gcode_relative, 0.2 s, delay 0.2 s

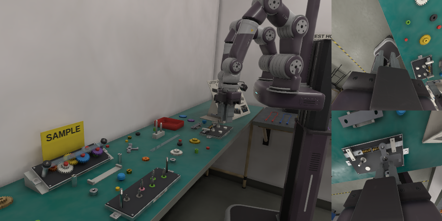R 315 -67 97, 1 0 -100, -33 -94 0, 15. L 291 321 177, 0 0 -100, 59 -81 0, 20. Base. Camera 322 1341 450, 22 -94 -24, -97 -24 4

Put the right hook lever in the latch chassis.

T1 G91 G1 X-1.1 Y0.7 Z-2.0 A0.0 B0.0 C0.0 S9.7
T2 G91 G1 X0.5 Y-0.1 Z-0.1
